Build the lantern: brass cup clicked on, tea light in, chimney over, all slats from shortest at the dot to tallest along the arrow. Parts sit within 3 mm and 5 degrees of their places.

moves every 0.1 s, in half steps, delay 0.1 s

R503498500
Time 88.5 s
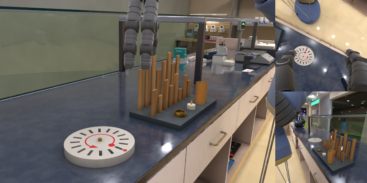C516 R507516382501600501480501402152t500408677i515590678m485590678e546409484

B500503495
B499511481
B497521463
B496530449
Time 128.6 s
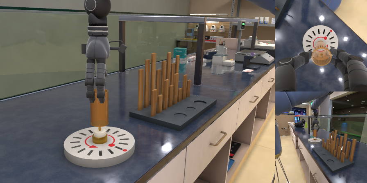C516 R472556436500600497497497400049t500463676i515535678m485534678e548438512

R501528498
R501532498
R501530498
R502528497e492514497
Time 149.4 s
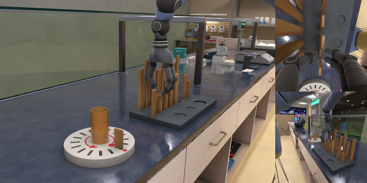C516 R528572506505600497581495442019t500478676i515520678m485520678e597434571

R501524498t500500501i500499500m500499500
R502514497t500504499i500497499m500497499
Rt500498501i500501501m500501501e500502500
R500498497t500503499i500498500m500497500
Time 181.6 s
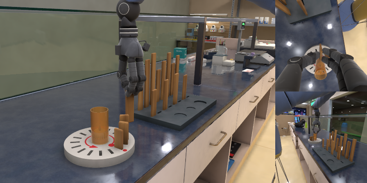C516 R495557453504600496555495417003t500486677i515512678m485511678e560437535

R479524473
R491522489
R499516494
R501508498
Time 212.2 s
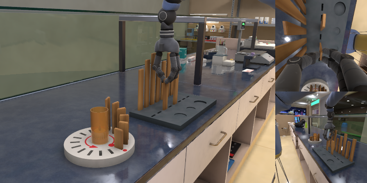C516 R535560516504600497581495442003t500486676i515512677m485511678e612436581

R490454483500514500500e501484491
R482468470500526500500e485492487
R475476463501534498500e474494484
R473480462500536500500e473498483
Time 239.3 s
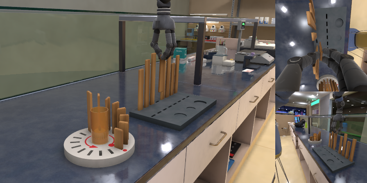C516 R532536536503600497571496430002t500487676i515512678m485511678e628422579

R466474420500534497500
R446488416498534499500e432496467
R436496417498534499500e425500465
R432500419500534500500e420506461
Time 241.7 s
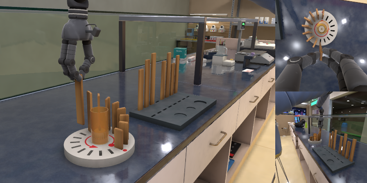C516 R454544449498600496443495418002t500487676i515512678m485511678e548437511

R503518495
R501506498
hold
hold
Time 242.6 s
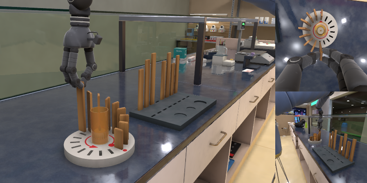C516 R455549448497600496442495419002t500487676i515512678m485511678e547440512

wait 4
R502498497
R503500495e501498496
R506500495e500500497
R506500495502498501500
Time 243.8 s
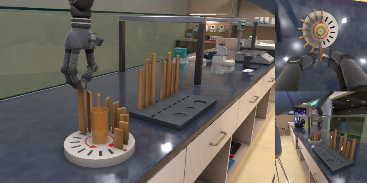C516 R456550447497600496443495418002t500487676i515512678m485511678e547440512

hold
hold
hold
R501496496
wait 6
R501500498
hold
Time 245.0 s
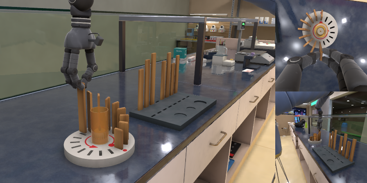C516 R456550447497600496443495418002t500487676i515512678m485511678e547439512

R501502498
R501504498
R501504498
R501502498
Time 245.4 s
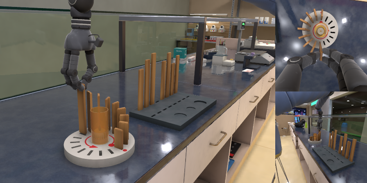C516 R456551447497600496443495418002t500487676i515512678m485511678e547440512

R502504497
R502504497
R501506498
R501508498
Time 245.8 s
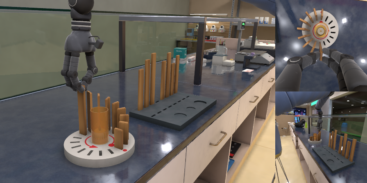C516 R456552447497600496443495418002t500487676i515512678m485511678e547441512

R502508497
R502508497
R501508498
R501508498
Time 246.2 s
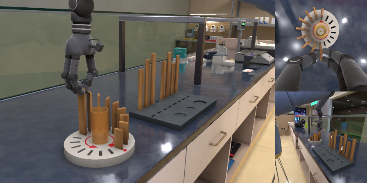C516 R456555447497600496443495418002t500487676i515512678m485511678e546442513

R500506497
R500504497
R502502497
hold
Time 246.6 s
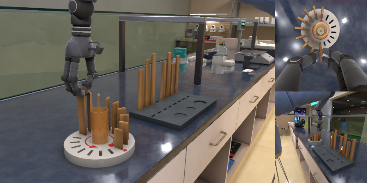C516 R456557447497600496443495418002t500487676i515512678m485511678e546444513

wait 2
Rt500509496i500493497m500493497
Rt500499500i500499500m500499500
Rt500498500i500501500m500501500
Rt500498500i500503500m500503500
Rt500498500i500503500m500503500
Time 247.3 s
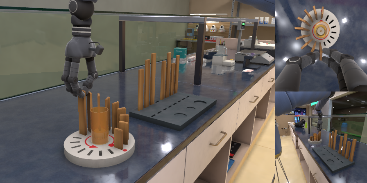C516 R456557447497600496443495418006t500484676i515513678m485513678e546444513

hold
Rm500502500
Ri500501500m500502500
R501490498t500499500i500501500
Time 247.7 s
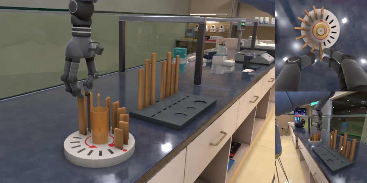C516 R456557447497600496443495418010t500483676i515515678m485515678e546444513

R501478498i500501500
R504462501t500494500i500506500m500505500
R509452509500496500500e513472499
R522452528500490500500e525464517
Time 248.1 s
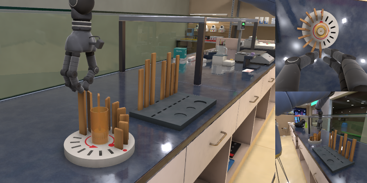C516 R457551447497600496443495418016t500480676i515518678m485518678e547441513

R541458550500482500500i500502500
R554466569500474500500
R558470577500472500500
R562474580501472498500e555470568
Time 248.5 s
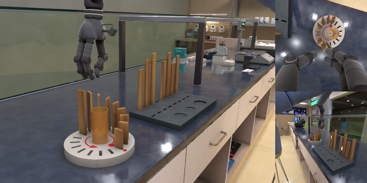C516 R466543460497600496457495410022t500477676i515522678m485521678e556433523

R562476580501470498500e559470563
R562476580501470498500e560474564
R562476580501472498500e563476561
R560476578501472498500e563478556
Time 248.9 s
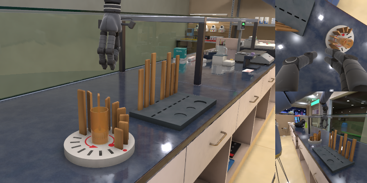C516 R480537478497600495478495403022t500477676i515522678m485521678e570426539

R560478578501470498500e564480555
R562478580501470498500e567480551
R562478580501472498500e569482548
R562478580501472498500e568484545
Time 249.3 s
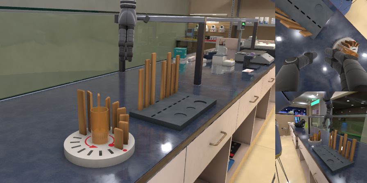C516 R493533497498600495501495400022t500477676i515522678m485521678e586420552

R560476578501472498500e568484543
R562478580501470498500e569486538
R562480580501470498500e568488535
R560480578501472498500e568490533
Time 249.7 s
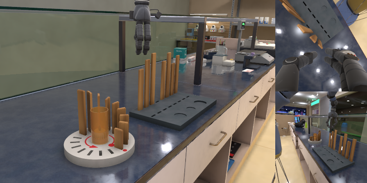C516 R507529515500600495524495403022t500477676i515522678m485521678e604416562

R562482580501472498500e569492531
R562486580501470498500e568494528
R562490580501470498500e567496527
R563496581503472500500
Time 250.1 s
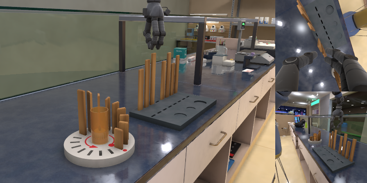C516 R521526534501600494545494411022t500477676i515522678m485521678e621414570

R563502581503472500500
R562508580501470498500e558508526
R559512580502470497500e556508522
R560516578504472498500e554514523
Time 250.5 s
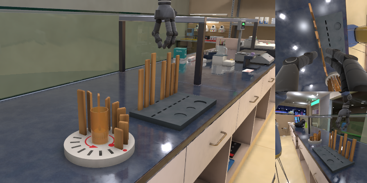C516 R535527552503600495564494423022t500477676i515522678m485521678e637415577

R560522578503472500500e555518526
R553528571503474500500e546520525
R543534557503478500500e533530526
R526542536503486500500e518552537
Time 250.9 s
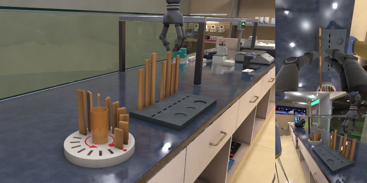C516 R547533569504600496578495438022t500477676i515522678m485521678e650418582

R511552515501494498500e500554534
R503548502
R501532496
R500514493
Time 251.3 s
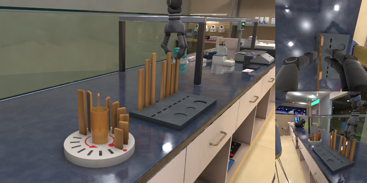C516 R550544573505600497581494442022t500477676i515522678m485521678e651427588

R501502496
R501498498
hold
hold
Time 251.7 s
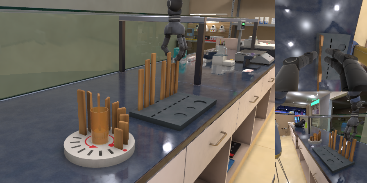C516 R550546573504600497581495442022t500477676i515522678m485521678e651428588

hold
hold
R501496496
hold
hold
R500496497
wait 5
R501508496t500501500i500499500m500498500
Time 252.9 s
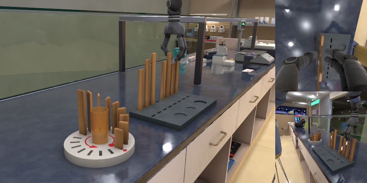C516 R549545573504600497581495442022t500477676i515522678m485521678e650428588

R501522496t500505499i500496499m500495499
R501528496t500501500i500499500m500498500
R501528496t500506498i500495498m500495498e496530517
R501520496t500501501i500499501m500500501e499530516
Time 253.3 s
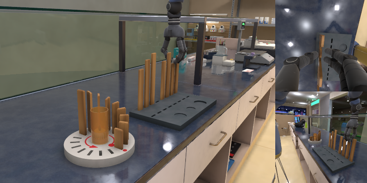C516 R549550573505600497581494442017t500480676i515519678m485518678e649431589

R502512497t500505499i500496499m500496499e500518510
R501504496t500510496i500492497m500492497
Rt500499500i500500501m500501500
Rt500496502
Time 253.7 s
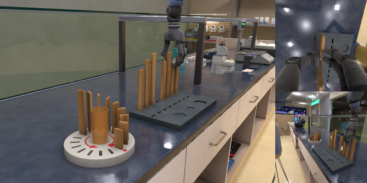C516 R549554573504600497581494442008t500485675i515516677m485515677e649434591

R501496498t500497502i500502501m500502501
Rt500507498i500495498m500494499
Rt500516493i500488495m500487495
Rt500503501i500497501m500497501
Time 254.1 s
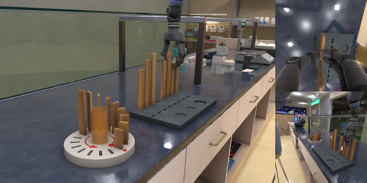C516 R549554573504600497581495442010t500483676i515516677m485515677e649434591

Rt500499501i500501501m500501501
Rt500506498i500496499m500495499
Rt500514493i500490495m500489495
Rt500516492i500488494m500487494
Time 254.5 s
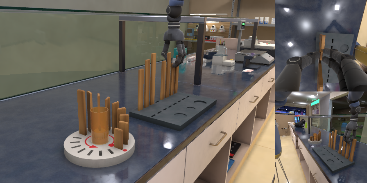C516 R549554573504600497581495442005t500486676i515514678m485514678e649434591

R500494497t500516493i500487495m500487495
R500486497m500487495
R502474497
R503454495
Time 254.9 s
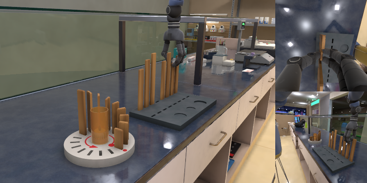C516 R549553573504600497581495442002t500488675i515513677m485512677e649434591

R505436489500502500500
R511424474500508500500e519470487
R515420454500512500500e521466483
R504426435500516500500e504468481
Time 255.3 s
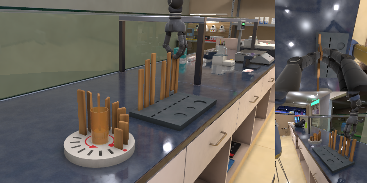C516 R551540570504600497580495440002t500488675i515513677m485512677e653429589

R487438420500518500500e482470477
R470454411498518499500e458472476
R458466407498518499500e444476475
R449472406498518499500e436478473
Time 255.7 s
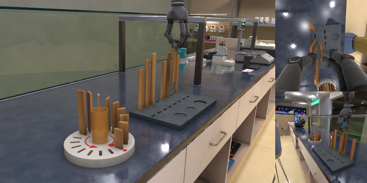C516 R548527554503600497571496430002t500488675i515513677m485512677e650421583

R448476407498518499500e432482472
R446480406498518499500e430486471
R443482407499518502500e431488469
R442482408499516502500e431490466
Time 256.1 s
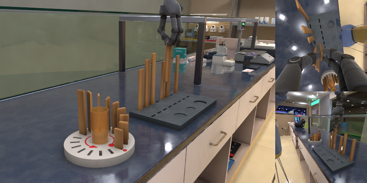C516 R536522534504600496560495420002t500488675i515513677m485512677e634415576

R444482409499516502500e429492465
R444484409499518502500e429494462
R442484408497518500500e428494460
R442482408497516500500e429496455
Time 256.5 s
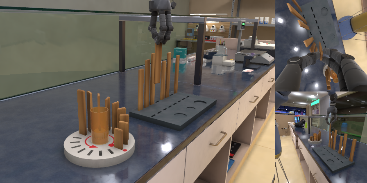C516 R523519514503600496549495413002t500488675i515513677m485512677e618411566

R444484409499516502500e430498454
R444484409499516502500e429500451
R442484408499516502500e429502448
R441486410499518502500e431504445
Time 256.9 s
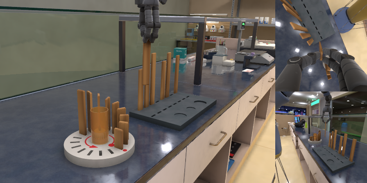C516 R510515494502600496537495407002t500488675i515513677m485512677e602409554

R441486410499518502500e432504440
R441486410499516502500e434504437
R442486408499516502500e434506434
R441488410500518500500e436510431
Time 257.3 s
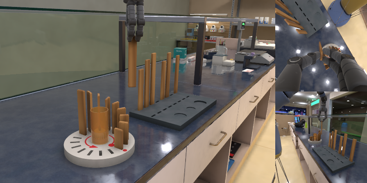C516 R494513472502600495523495403002t500488675i515513677m485512677e583409536

R440490412499518502500e445496418
R436494414500518503500e455488407
R435494415500518503500e448502410
R428504421499518502500e440522419
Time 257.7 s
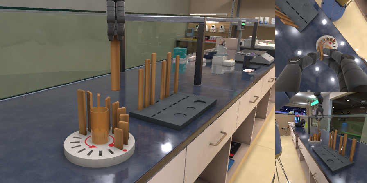C516 R482511455501600495511495401002t500488675i515513677m485512677e574407520

R423514432499520502500
R422532448500520503500
R426548463500520503500
R437568483499520502500
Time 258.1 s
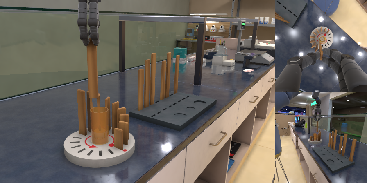C516 R465515440501600495496495400002t500488675i515513677m485512677e560414502

R451584500499520502500
R469588510500516503500e462560505
R483580510500512503500
R494566505500508503500
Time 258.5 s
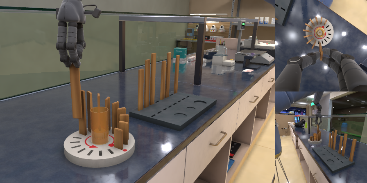C516 R453533439500600495482495402002t500488675i515513677m485512677e550427498

R499552504
R502534504502502501500
R502518501
R501508498
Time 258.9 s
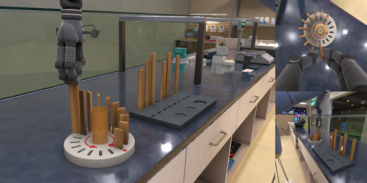C516 R452545440499600495478495403002t500488675i515513677m485512677e546434501

hold
hold
hold
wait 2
R504498501
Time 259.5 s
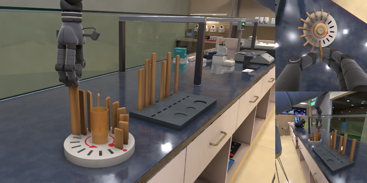C516 R452546440499600496478495403002t500488675i515513677m485512677e546435501

hold
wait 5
R502498497
R502500497497500500500
R504502498
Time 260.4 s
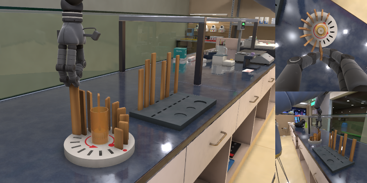C516 R452546440499600496478495403002t500488675i515513677m485512677e546435501

R504502498
R503500495500498500500
R503498495
hold
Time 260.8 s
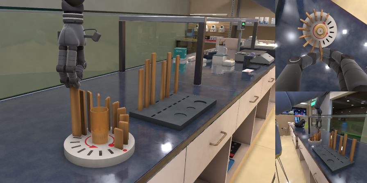C516 R453547440499600494478494403002t500488675i515513677m485512677e546436503

hold
hold
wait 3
R504500498
R503502500
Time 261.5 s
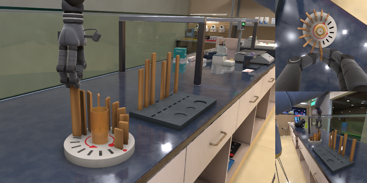C516 R453547440499600494478494403002t500488675i515513677m485512677e546436503

R503504500
R501504498
R502504497
R502502497
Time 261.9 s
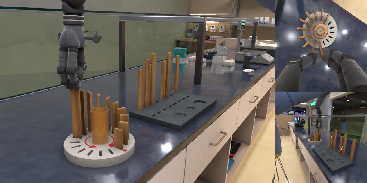C516 R453548440499600494478494403002t500488675i515513677m485512677e546437503

R501502498
R501506498
R501508498
R501508498
